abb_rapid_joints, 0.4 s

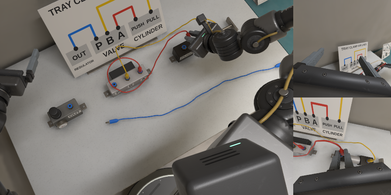R joints 60 84 -116 125 14 -49 -107, 415 -487 164, 68 -15 -72, 3 -97 23, 13. L joints 42 4 -16 94 -59 -35 -134, 667 -15 397, 59 -76 -27, -79 -61 -1, 110. Torso joints 930. Camera 154 34 1119, 22 -25 -94, -75 -66 0
T_ROB_R: MoveAbsJ [60.4,83.7,-116.4,124.8,13.5,-48.9,-106.6], vmax, fine, tool0;
T_ROB_R: g_MoveTo 13.4;
T_ROB_L: MoveAbsJ [42.4,4.1,-15.8,93.6,-58.8,-34.8,-133.7], vmax, fine, tool0;
T_ROB_L: g_MoveTo 110.0;
Set_torso [929.9];

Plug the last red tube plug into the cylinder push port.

T_ROB_R: MoveAbsJ [50.1,77.4,-120.6,112.1,37.8,-33.9,-102.4], vmax, fine, tool0;
T_ROB_R: g_MoveTo 0.4;
T_ROB_L: MoveAbsJ [42.3,4.2,-15.7,93.6,-58.7,-34.7,-133.7], vmax, fine, tool0;
